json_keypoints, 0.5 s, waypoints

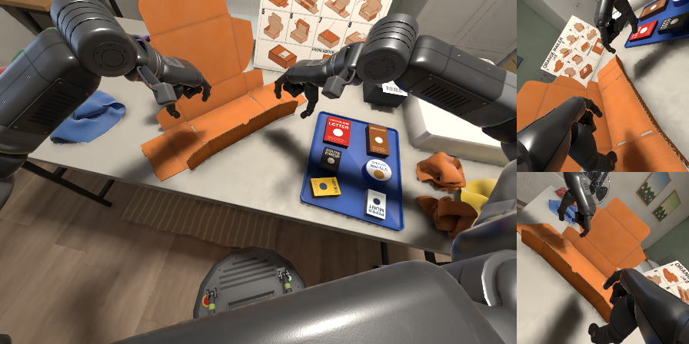R 492 -193 909, 12 8 -99, 81 57 14, 45, tips 14 5 122, 15 88 122, 6 44 74, -10 40 66, -21 39 60. L 533 54 909, 15 11 -98, -57 82 1, 46, tips 13 -6 122, 15 -88 122, 6 -44 75, -10 -40 66, -22 -39 60. Base. Camera 144 -16 1245, 45 -14 -88, -22 -97 4
{"right": {"points": [478.4, -203.1, 1027.6, 465.9, -212.0, 904.2, 518.9, -174.8, 913.5], "thumb": [13.7, 5.4, 121.5], "index": [15.1, 87.7, 122.0], "middle": [5.9, 43.9, 74.4], "ring": [-10.0, 40.0, 66.0], "little": [-21.5, 39.2, 59.6]}, "left": {"points": [515.1, 40.3, 1026.3, 515.0, 81.0, 908.8, 552.0, 26.9, 908.3], "thumb": [13.3, -5.5, 121.7], "index": [15.0, -88.5, 122.4], "middle": [5.8, -43.7, 74.6], "ring": [-10.1, -40.3, 66.1], "little": [-21.7, -38.6, 59.9]}, "base": [0.0, 0.0, 0.000]}

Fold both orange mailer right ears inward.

{"right": {"points": [478.4, -205.0, 1026.9, 465.7, -213.8, 903.4, 518.9, -176.4, 912.8], "thumb": [13.6, 5.3, 121.5], "middle": [5.9, 44.0, 74.8], "ring": [-10.0, 40.1, 66.6], "little": [-21.5, 39.2, 60.1]}, "left": {"points": [515.1, 38.3, 1026.2, 515.1, 79.0, 908.7, 551.8, 25.3, 908.1], "thumb": [13.3, -5.8, 121.4], "index": [15.5, -88.9, 122.4], "middle": [5.9, -43.6, 74.9], "ring": [-10.2, -40.4, 66.2], "little": [-21.5, -38.6, 60.0]}, "base": [9.7, -124.6, 0.173]}
